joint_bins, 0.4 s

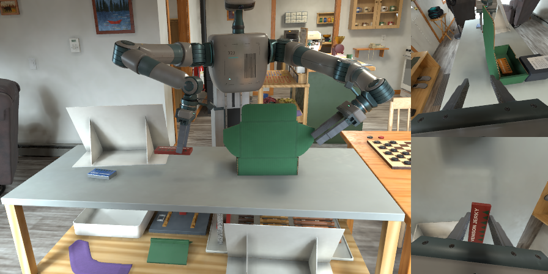R joints 102 54 -118 113 -98 81 -10, 548 -377 929, 1 -23 -97, 93 -35 9, 54. L joints 80 22 -80 42 129 -84 91, 759 102 997, -19 -74 -64, -97 24 0, 64. Torso joints 741. Base. Camera 1819 -484 1401, -94 15 -32, 17 98 -4

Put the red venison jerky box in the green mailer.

124 90 135 136 136 129 170 78 128 128 128 128 128 128 128 127 127 128 128 128
